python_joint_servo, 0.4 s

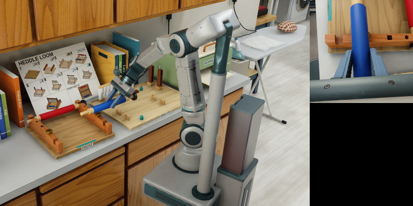R joints -23 7 -39 124 55 54 50, 487 29 134, 32 53 -79, 94 -26 20, 31. Torso joints 495. Base. Camera -546 1293 1017, 47 -75 -47, -83 -55 5
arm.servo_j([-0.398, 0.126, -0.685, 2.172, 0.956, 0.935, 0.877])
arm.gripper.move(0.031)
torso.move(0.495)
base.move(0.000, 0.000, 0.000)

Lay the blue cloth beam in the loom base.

arm.servo_j([-0.451, 0.109, -0.634, 2.223, 1.009, 0.837, 0.900])
arm.gripper.move(0.021)
